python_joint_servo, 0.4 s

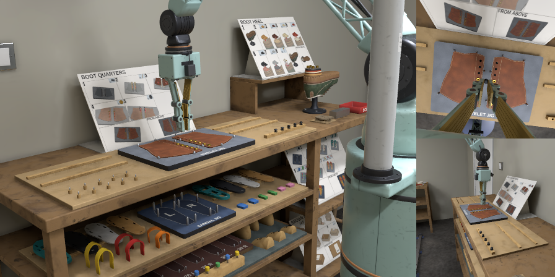R joints 0 41 105 -2 35 2, 787 -3 97, -1 -2 -100, -1 -100 2, 11. Torso joints 161. Camera -433 1061 477, 69 -67 -26, -70 -71 -2
arm.servo_j([-0.002, 0.716, 1.830, -0.027, 0.607, 0.030])
arm.gripper.move(0.011)
torso.move(0.161)

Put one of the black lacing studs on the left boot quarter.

arm.servo_j([-0.030, 0.758, 1.815, 0.002, 0.568, 0.034])
arm.gripper.move(0.007)
